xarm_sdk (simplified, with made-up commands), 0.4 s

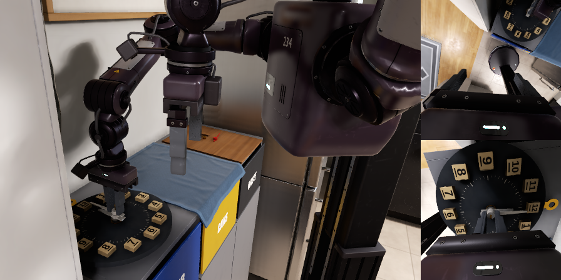R 486 -64 72, 0 0 -100, 84 -55 0, 17. L 328 161 342, 0 0 -100, -28 -96 0, 110. Base. Camera 365 605 553, -14 -90 -40, -99 14 5
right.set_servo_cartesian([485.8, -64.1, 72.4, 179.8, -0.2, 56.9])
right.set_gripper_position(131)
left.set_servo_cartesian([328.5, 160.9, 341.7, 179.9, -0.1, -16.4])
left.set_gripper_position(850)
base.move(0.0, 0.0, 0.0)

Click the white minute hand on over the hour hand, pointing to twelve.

right.set_servo_cartesian([484.6, -65.7, 61.9, 179.8, 0.1, 56.9])
right.set_gripper_position(69)
left.set_servo_cartesian([328.2, 160.7, 341.7, 180.0, -0.1, -16.5])
base.move(0.0, 0.1, 0.0)
